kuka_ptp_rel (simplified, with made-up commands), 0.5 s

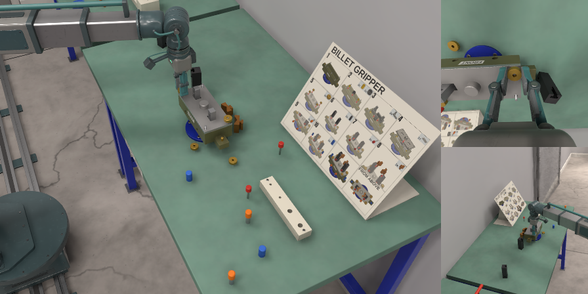R joints 24 91 114 114 0 -91 158, 679 -279 115, 0 0 -100, 3 100 0, 23. Torso joints 678. Base. Camera 273 -1321 1027, 32 61 -73, 89 -46 0

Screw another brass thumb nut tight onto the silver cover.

PTP_REL {A1 0.02, A2 0.16, A3 -0.1, A4 -0.1, A5 0.00, A6 -0.12, A7 4.02}
GRIP(14.1)
